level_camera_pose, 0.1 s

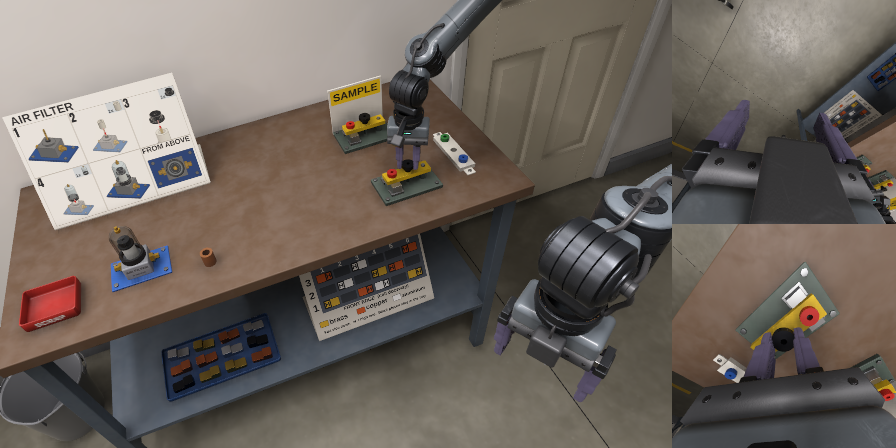R 100 806 950, 0 100 0, -98 0 19, 29. L 202 600 295, 0 100 0, -77 0 64, 94. Base. Camera 882, -7 73 68, 100 10 0
R525702488500600500402500519029 L551650324500600500423500564094 B500500500

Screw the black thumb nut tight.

R525702488499600500402499519044
